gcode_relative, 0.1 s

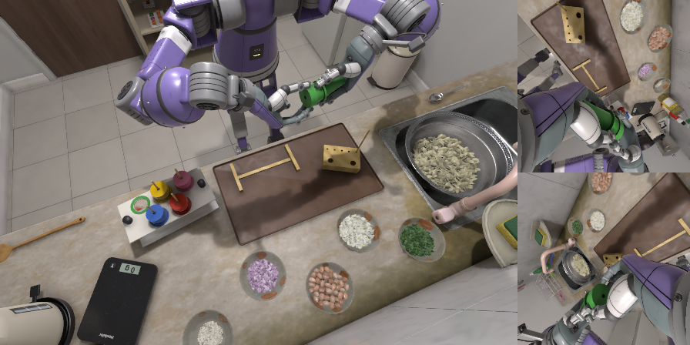R 466 -30 399, -17 98 0, 30 5 -95, 41, tips 16 18 124, 24 74 125, 5 75 125, -10 42 56. L 458 3 399, 14 -99 -6, 5 -5 100, 32, tips 17 -23 124, 25 -70 125, 7 -70 125, -10 -43 56. Base. Camera 814 -256 855, -42 13 -90, 34 94 -2

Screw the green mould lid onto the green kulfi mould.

T1 G91 G1 X0.0 Y0.0 Z0.0 A-0.6 B3.4 C-0.1 S26.4
T2 G91 G1 X-0.1 Y0.4 Z0.0 A1.7 B-7.1 C-0.1 S16.7
